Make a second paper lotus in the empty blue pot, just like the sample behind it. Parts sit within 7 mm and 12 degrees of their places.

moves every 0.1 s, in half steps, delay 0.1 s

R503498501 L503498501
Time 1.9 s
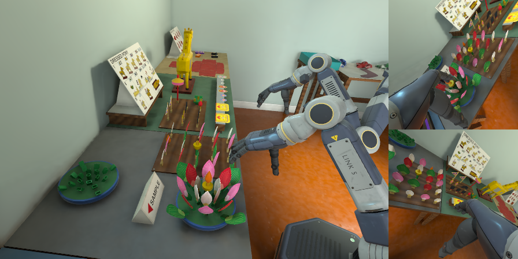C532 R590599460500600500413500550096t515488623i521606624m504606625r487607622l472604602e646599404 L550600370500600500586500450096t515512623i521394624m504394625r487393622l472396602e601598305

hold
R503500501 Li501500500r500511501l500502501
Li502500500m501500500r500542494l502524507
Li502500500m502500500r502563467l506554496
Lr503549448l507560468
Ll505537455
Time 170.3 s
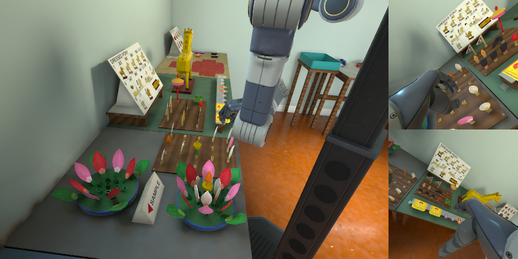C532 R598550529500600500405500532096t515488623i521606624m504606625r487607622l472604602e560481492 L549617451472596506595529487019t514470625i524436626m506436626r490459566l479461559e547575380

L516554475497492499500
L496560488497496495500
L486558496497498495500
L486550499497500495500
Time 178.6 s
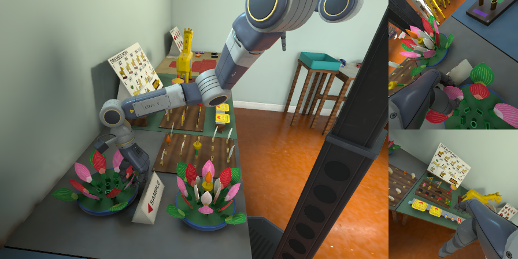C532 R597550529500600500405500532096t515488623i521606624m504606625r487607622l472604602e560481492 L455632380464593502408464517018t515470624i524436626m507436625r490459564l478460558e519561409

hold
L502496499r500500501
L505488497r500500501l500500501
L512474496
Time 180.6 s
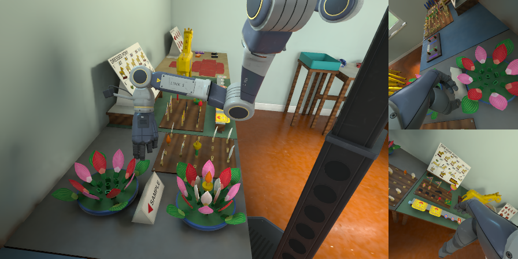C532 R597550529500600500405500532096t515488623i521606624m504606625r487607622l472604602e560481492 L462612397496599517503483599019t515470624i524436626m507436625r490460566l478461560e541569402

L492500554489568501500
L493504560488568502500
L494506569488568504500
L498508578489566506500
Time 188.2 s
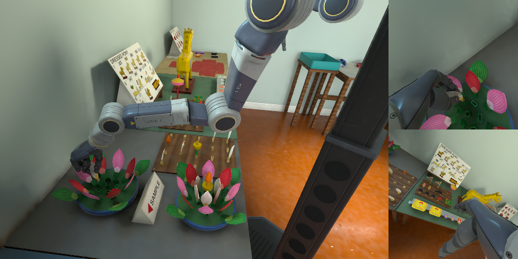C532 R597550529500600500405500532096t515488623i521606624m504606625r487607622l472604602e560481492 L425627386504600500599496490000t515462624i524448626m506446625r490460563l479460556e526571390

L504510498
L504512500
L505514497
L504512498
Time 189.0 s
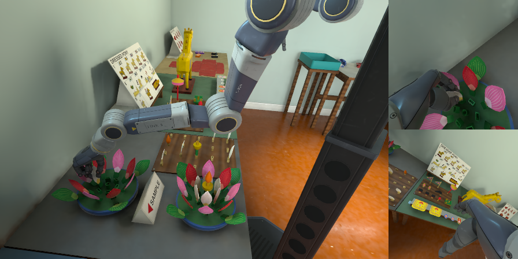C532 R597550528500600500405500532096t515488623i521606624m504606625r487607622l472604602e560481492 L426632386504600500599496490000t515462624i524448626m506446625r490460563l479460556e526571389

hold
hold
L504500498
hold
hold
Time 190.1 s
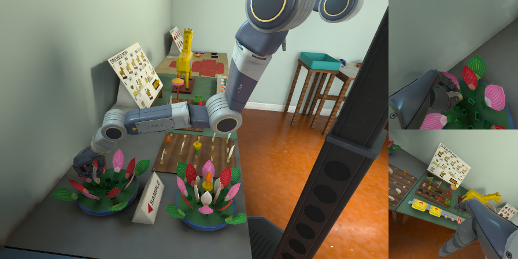C532 R597550529500600500405500532096t515488623i521606624m504606625r487607622l472604602e560481492 L426632386504600500599496490005t515464625i524446625m506444625r490460563l479460556e526572389

Lt500507500i500490500m500492500r500500501l500500501
Lr500500502l500500502
Ll500501502
Lr500500502l500500501
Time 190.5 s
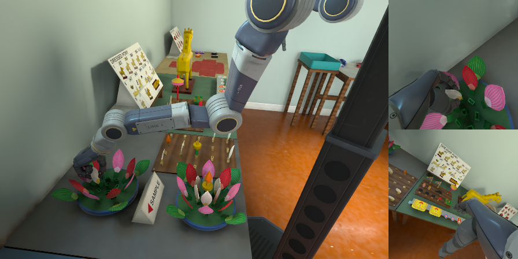C532 R597550529500600500405500532096t515488623i521606624m504606625r487607622l472604602e560481492 L426632386504600500599496490018t514470625i524437625m506437625r490460564l478460558e526572389

Ll500500501
L500494500r500500501l501500501
L500486500r500500501
L498472501
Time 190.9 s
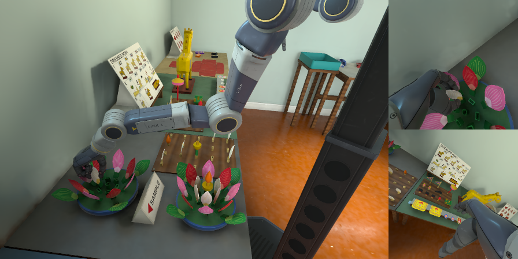C532 R597550528500600500405500532096t515488623i521606624m504606625r487607622l472604602e560481492 L426630386504600500599496490019t515470624i524436625m506436625r490460566l479461559e526572389

L498458501
L499446503
L503440505
L521444514499500503500
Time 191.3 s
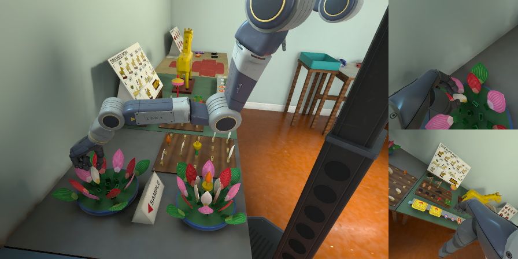C532 R597550528500600500405500532096t515488623i521606624m504606625r487607622l472604602e560481492 L426618387504600500599496490019t515470624i524436625m506436625r490460566l479461559e526571390

L546458527499500507500
L572476541501500511500
L589488552503500514500
L598496557504500516500
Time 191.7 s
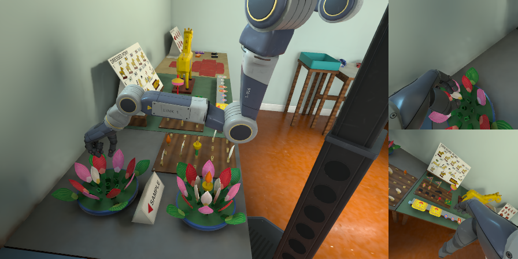C532 R597550529500600500405500532096t515488623i521606624m504606625r487607622l472604602e560481492 L440613396496600500599504490019t515470624i524436625m506436625r490460566l479461559e543576376

L598502557503500514500
L596508558503500514500
L596514558503500514500
L596518558503500514500
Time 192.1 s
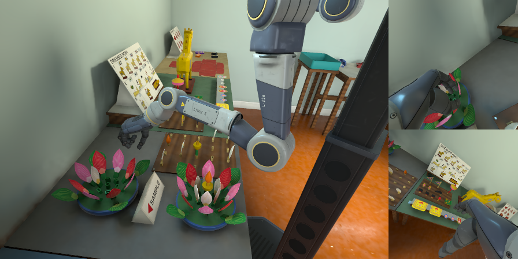C532 R597550528500600500405500532096t515488623i521606624m504606625r487607622l472604602e560481492 L461615408484599501598516490019t515470624i524436625m506436625r490460566l479461559e551572349

L595520556503500514500
L584528548502500512500
L562540535502498508500
L533550523
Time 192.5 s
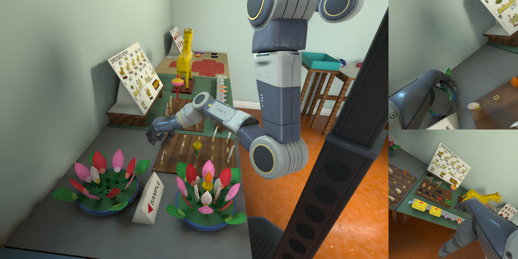C532 R598550529500600500405500532096t515488623i521606624m504606625r487607622l472604602e559481492 L479623420474597503596526491019t515470624i524436625m506436625r490460566l479461559e550571343

L507554512500500496500e488506516
L493552504501502493500
L490546498502500495500
L492534498500500496500
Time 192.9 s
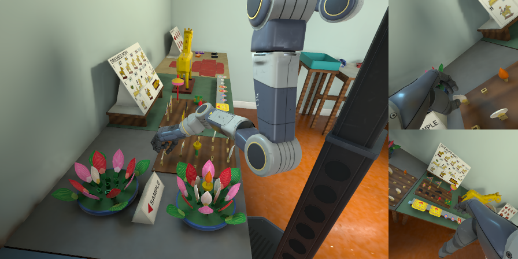C532 R597550529500600500405500532096t515488623i521606624m504606625r487607622l472604602e559481492 L478633421477597503597523491019t515470624i524436625m506436625r490460566l479461559e548572346

L496520500
L499508498
L501502497
hold
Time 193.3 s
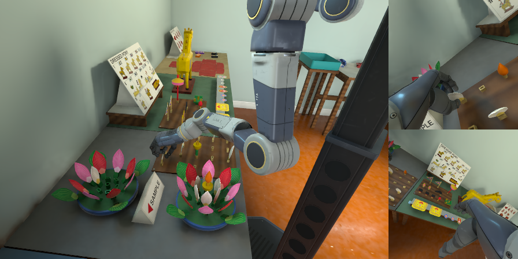C532 R597550529500600500405500532096t515488623i521606624m504606625r487607622l472604602e560481492 L477636421479598502597521490019t515470624i524436625m506436625r490460566l479461559e548572347

hold
Lt500494500i500505500m500504501
hold
Lt500494500i499506500m500505500
Lt500495500i499506500m500506500
Lt500495500i500506500m500505500
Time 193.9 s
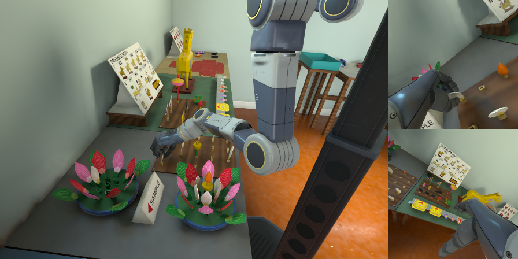C532 R597550529500600500405500532096t515488623i521606624m504606625r487607622l472604602e560481492 L477636421479598502597522490006t515463625i524443626m506442626r490460566l479461559e548572347

Lt500495500i500506500m500505500
Lt500495500m500506500
Lt501497499i499502499m500501499r500500499l500500499
L499500498t501497498r500500498l500500498
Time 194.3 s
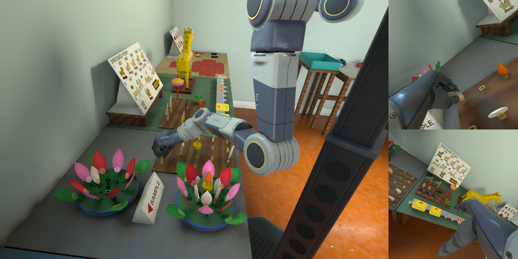C532 R597550529500600500405500532096t515488623i521606624m504606625r487607622l472604602e560481492 L477635421479598503597522490000t515461625i524447626m506447626r490460566l479461559e548572347

Lr500500497
Ll500500498
hold
L502496499
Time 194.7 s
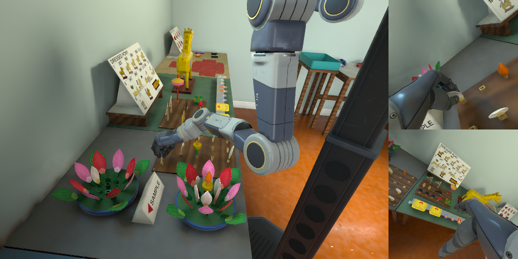C532 R597550529500600500405500532096t515488623i521606624m504606625r487607622l472604602e560481492 L477636421479598502597521490000t515461624i523446626m506445625r490460563l479461557e548572348

L502490499
L501480497
L501466497
L491452500500502500500
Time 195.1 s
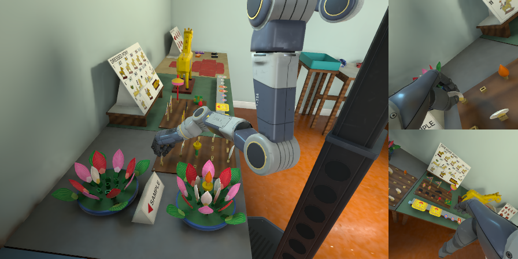C532 R597550529500600500405500532096t515488623i521606624m504606625r487607622l472604602e560481492 L477632421479598503597522490000t515461624i523446626m506445625r490460563l479461557e548572347

L471442502501506497500
L446440504499512494500
L424442506498520492500
L412448501498526492500
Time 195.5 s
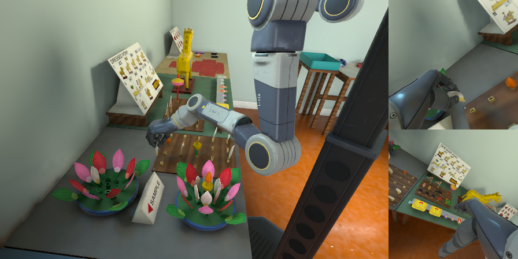C532 R598550528500600500405500532096t515488623i521606624m504606625r487607622l472604602e560481492 L469620422482598503597518484000t515461624i523446626m506445625r490460563l479461557e549573352

L414452496498530492500
L419454489495534491500
L431458480495540491500
L437460475496542493500
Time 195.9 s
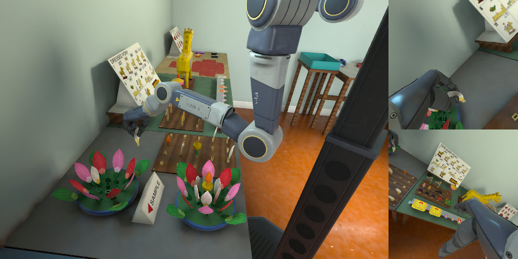C532 R597550529500600500405500532096t515488623i521606624m504606625r487607622l472604602e560481492 L450610421491599504592510461000t515461624i523446626m506445625r490460563l479461557e545576373

L438466465494548494500
L441476450493558495500
L449496434493564495500
L462524420493564495500e396472510
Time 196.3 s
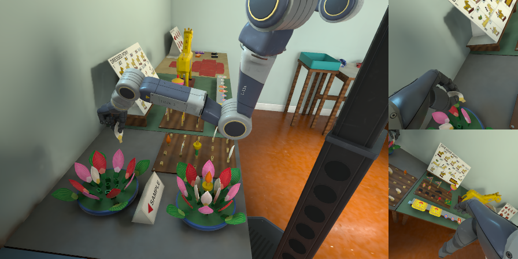C532 R597550529500600500405500532096t515488623i521606624m504606625r487607622l472604602e560481492 L437604412498600503570504429000t515461624i523446626m506445625r490460563l479461557e526571390

L475546418492560498500
L487560428493548499500
L494564451496532500500
L500560475498516501500
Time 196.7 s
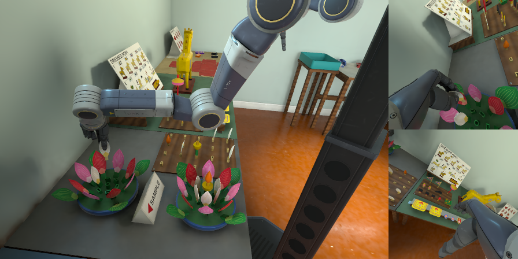C532 R597550528500600500405500532096t515488623i521606624m504606625r487607622l472604602e560481492 L432615396501600499537498407000t515461624i523446626m506445625r490460563l479461557e511567386

L502546492
L502526499
L502512499t499498499r500499499
hold
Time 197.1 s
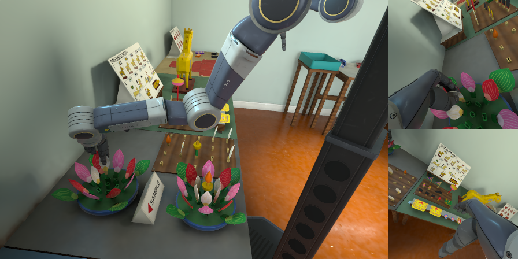C532 R597550529500600500405500532096t515488623i521606624m504606625r487607622l472604602e560481492 L432624394500600498533498405000t515461624i523446626m506445625r490460563l479461557e510567385

hold
hold
L504502498500500496500
L505504497498498492500
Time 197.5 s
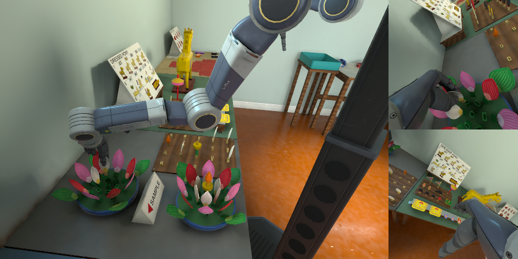C532 R597550528500600500405500532096t515488623i521606624m504606625r487607622l472604602e560481492 L432624394501600498533498405000t514461624i523447626m506445625r490459562l479461556e510567385

L503504496499498494500
L501504497
L503504496
L503504496
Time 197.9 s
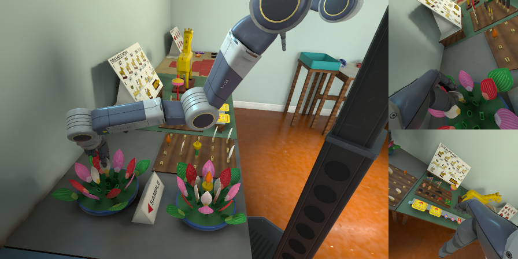C532 R597550528500600500405500532096t515488623i521606624m504606625r487607622l472604602e560481492 L432626393505600498533496406000t514461624i523447626m506445625r490459562l479461556e509566385

L503506496t501497500
L503508496
L503512496
L503514496
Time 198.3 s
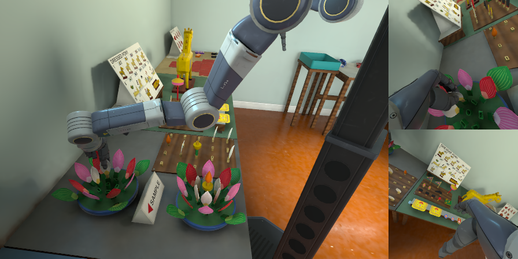C532 R597550528500600500405500532096t515488623i521606624m504606625r487607622l472604602e560481492 L432627393505600498533496406000t514461624i523447626m506445625r490459562l479461556e509566384

L504512498
L502510499
hold
hold
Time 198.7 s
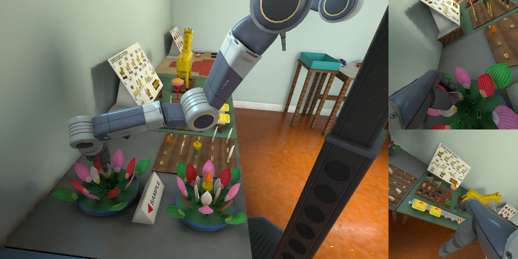C532 R597550528500600500405500532096t515488623i521606624m504606625r487607622l472604602e560481492 L433630393505600498533496406000t514461624i523447626m506445625r490459562l479461556e509566384

hold
Lt500499500i500501500
Lt500499500i500501500m500501500
Lt500502500i500499500m500498500
Lt500503500i500497500m500497500
Lt500504500i500495500m500495500
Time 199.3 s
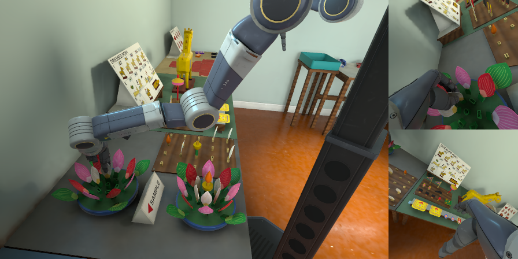C532 R597550528500600500405500532096t515488623i521606624m504606625r487607622l472604602e560481492 L433630393505600498533496406003t514463625i524445626m506444625r490459562l479461556e509566384

Lt500507500i500491500m500492500r500500501l500500501
Lt501507500i500492500m500494500r500500502l500500502
hold
Lr500500502
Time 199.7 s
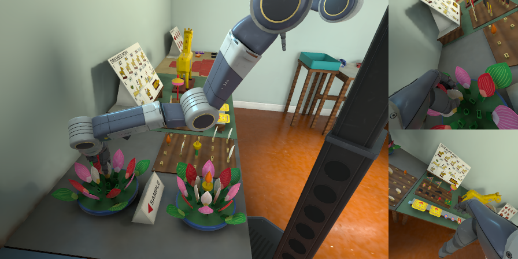C532 R597550528500600500405500532096t515488623i521606624m504606625r487607622l472604602e560481492 L433630393505600498533496406019t515470625i524436626m506436625r490459564l478461558e509566384

Ll501500501
L502494499
L502486499r500501501
L501470502l500500501
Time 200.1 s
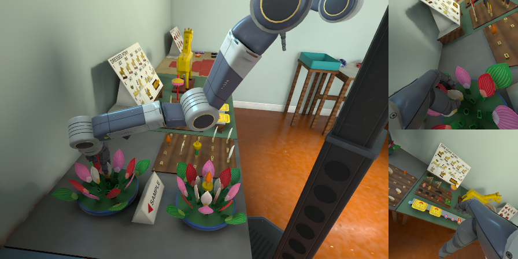C532 R597550528500600500405500532096t515488623i521606624m504606625r487607622l472604602e560481492 L433629393505600498533496406020t515471625i524436626m506436625r490459565l479461559e509566384

L499452503
L507442510501498502500
L519438519503494501500
L540448537503488501500
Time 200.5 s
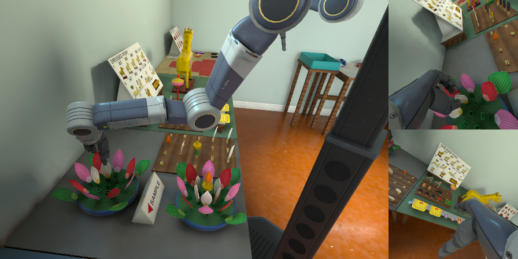C532 R597550528500600500405500532096t515488623i521606624m504606625r487607622l472604602e560481492 L434617395504600499535497406020t515471625i524436626m506436625r490460566l479461560e512568385

L562466558504482503500
L580482573506476503500
L587494578508472502500
L590500579506472503500
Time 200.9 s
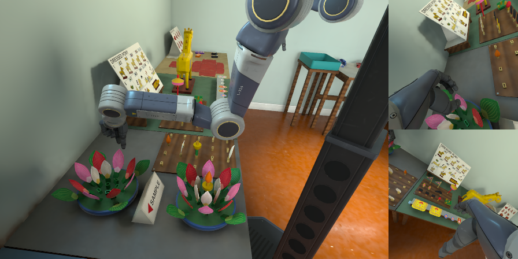C532 R597550529500600500405500532096t515488623i521606624m504606625r487607622l472604602e560481492 L450612410501600502551501414020t515471625i524436626m506436625r490460566l479461560e535575381

L591504578507470505500
L590508577507470505500
L592508576507468505500
L594506575507468505500
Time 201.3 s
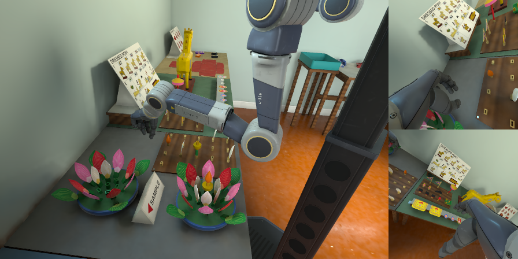C532 R598550528500600500405500532096t515488623i521606624m504606625r487607622l472604602e560481492 L470614428496600506569507428020t515471625i524436626m506436625r490460566l479461560e551575360

L595506572507470505500
L596506569507470505500
L598508566506468506500
L600508565504466507500
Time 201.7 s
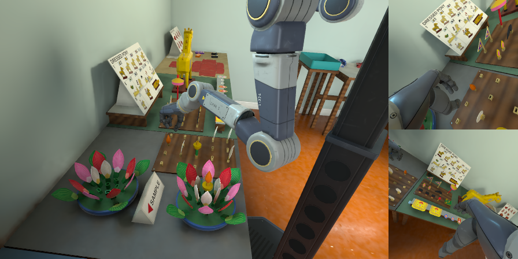C532 R597550529500600500405500532096t515488623i521606624m504606625r487607622l472604602e559481492 L491616443490599508583513445020t515471625i524436626m506436625r490460566l479461560e550573352

L602504564505466509500
L603504561505466509500
L605506557505466509500
L608508554504466507500
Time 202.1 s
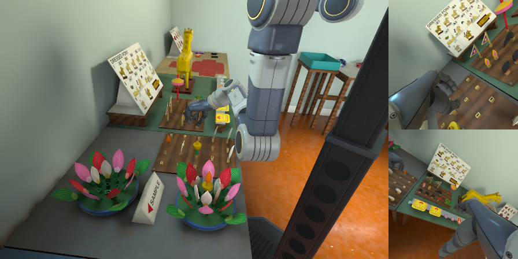C532 R597550529500600500405500532096t515488623i521606624m504606625r487607622l472604602e559481492 L514617457480598508592521468020t515471625i524436626m506436625r490460566l479461560e542576365

L606512550501468506500
L595520542500472504500e509486615
L571536530499478503500
L541550517499486498500
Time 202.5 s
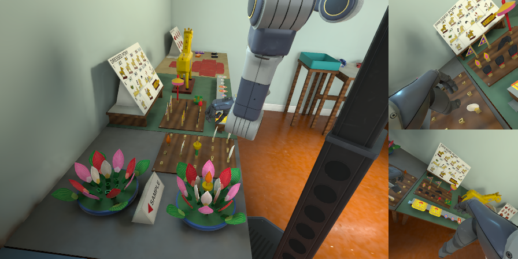C532 R598550529500600500405500532096t515488623i521606624m504606625r487607622l472604602e559481492 L533622467474596504596526488020t515471625i524436626m506436625r490460566l479461560e542573389

L508556507500494496500
L491556500501498493500
L487550498501500493500
L490538498500500496500
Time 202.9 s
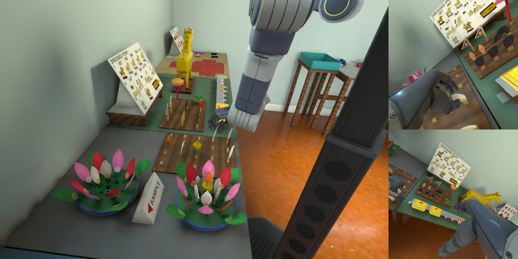C532 R597550529500600500405500532096t515488623i521606624m504606625r487607622l472604602e559481492 L533635468477597503597523491020t515471625i524436626m506436625r490460566l479461560e543572393

L495524498
L499512498
L499504498
hold
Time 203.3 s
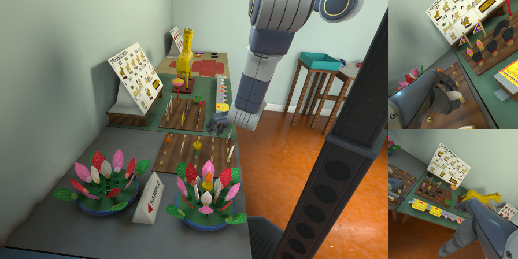C532 R598550529500600500405500532096t515488623i521606624m504606625r487607622l472604602e560481492 L533638468478597503597522491020t515471625i524436626m506436625r490460566l479461560e543572394

hold
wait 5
Lt500494500i500507500m500505500
hold
Lt500494500i500507500m500505500
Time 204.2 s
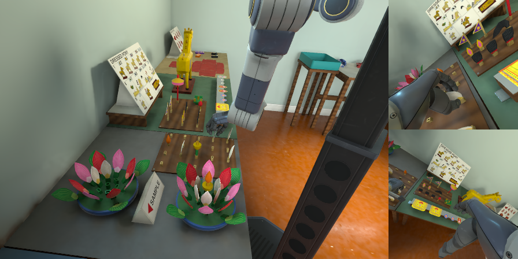C532 R598550529500600500405500532096t515488623i521606624m504606625r487607622l472604602e560481492 L533638468478597503597522491014t515468625i524439626m506439625r490460566l479461560e543572394

Lt500494500i500507500m500505500
Lt500495500i500507500m500505500
Lt500494500m500505500
Lt500499500m500505500
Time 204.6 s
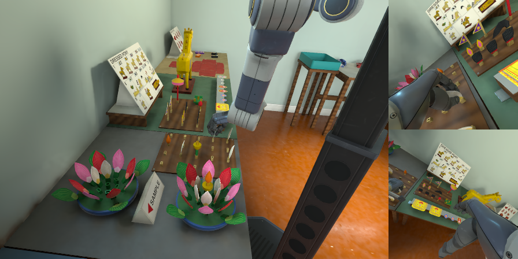C532 R598550529500600500405500532096t515488623i521606624m504606625r487607622l472604602e560481492 L533638468478597503597522491001t515462625i524447627m506445626r490460566l479461560e543572394

Lt500495498i499505498m500501499r500500499l500500499
L498500496r500500498l500500498
Li499503499m500499499l500500497
L499496498r500499498
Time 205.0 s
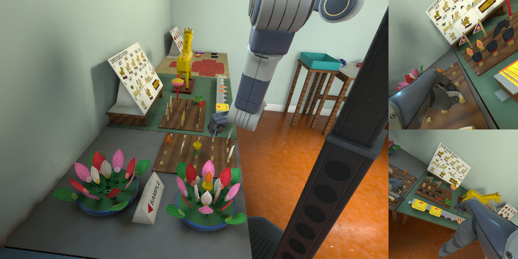C532 R598550529500600500405500532096t515488623i521606624m504606625r487607622l472604602e560481492 L533638468478597503597522491000t515462625i524448626m506446625r490460564l479461558e543572394

L501490497
L501478497
L499462498
L486452503499504498500
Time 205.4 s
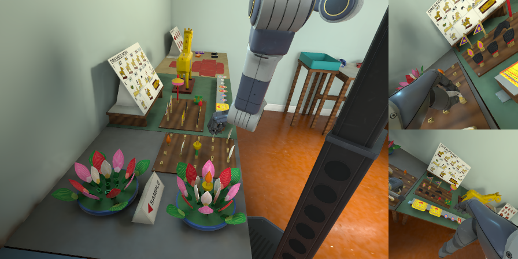C532 R598550529500600500405500532096t515488623i521606624m504606625r487607622l472604602e560481492 L533633468478597503597522491000t515461625i524448626m506445625r490459563l478461557e543572392

L462450509499506498500
L434456517501510497500
L408468524500516496500
L391474526500522496500
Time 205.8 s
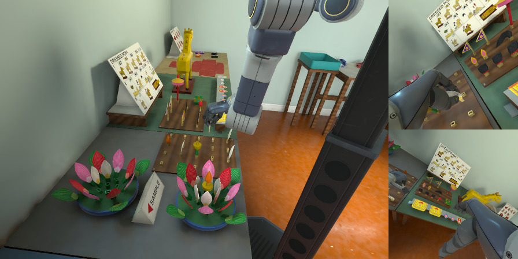C532 R598550529500600500405500532096t515488623i521606624m504606625r487607622l472604602e560481492 L522625471480598504597520485000t515461625i524448626m506445625r490459563l478461557e539573388

L386478520500526496500
L384478516500528496500
L383478510498532496500t502495499m500502499r500500499
L383476501498538496500
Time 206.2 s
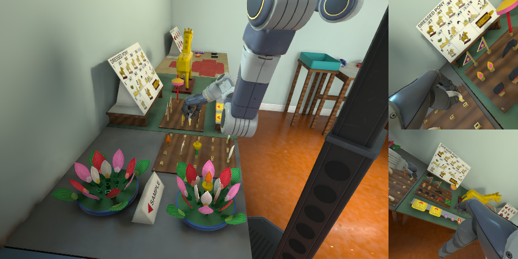C532 R597550529500600500405500532096t515488623i521606624m504606625r487607622l472604602e560481492 L497620476485599505593516466000t515461625i524448626m506445625r490459563l478461557e536574384

L384476491499542494500
L389476479497546495500
L396474467498552496500e460496489
L404474456498556496500e442492481
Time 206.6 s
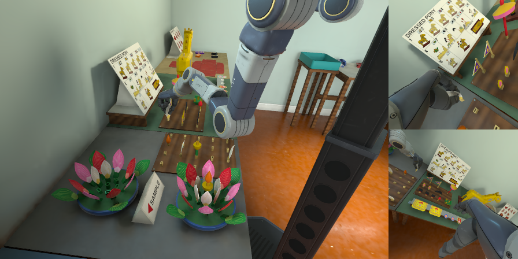C532 R598550529500600500405500532096t515488623i521606624m504606625r487607622l472604602e560481492 L472615474492599507577510437000t515461625i524448626m506445625r490459562l478461557e530574382

L414476440496558497500e431488473
L426478424495560498500e431484469
L438478408495564498500
L447476397495566498500
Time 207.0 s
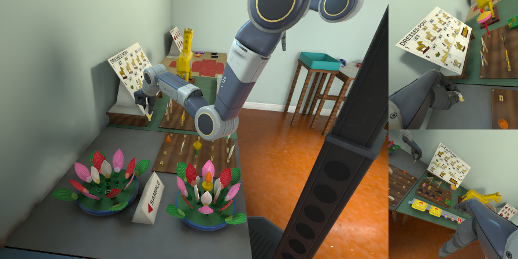C532 R597550529500600500405500532096t515488623i521606624m504606625r487607622l472604602e560481492 L453609457497600505536506407000t515461625i524448626m506445625r490459562l478461557e516571376

L461478389495564498500
L471480386495562498500
L481482383496560500500
L487484382496558500500
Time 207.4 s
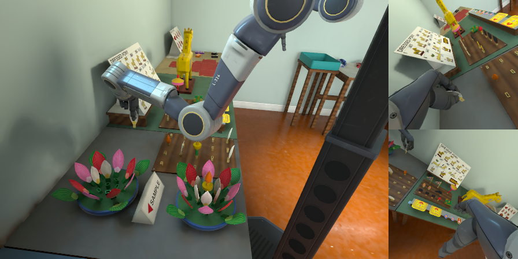C532 R597550528500600500405500532096t515488623i521606624m504606625r487607622l472604602e560481492 L446605436499600503496503400000t515461625i524448626m506445625r490459562l478461557e507567370

L492492382495554498500
L494500383493552499500
L495520389494548501500
L497542397496544500500
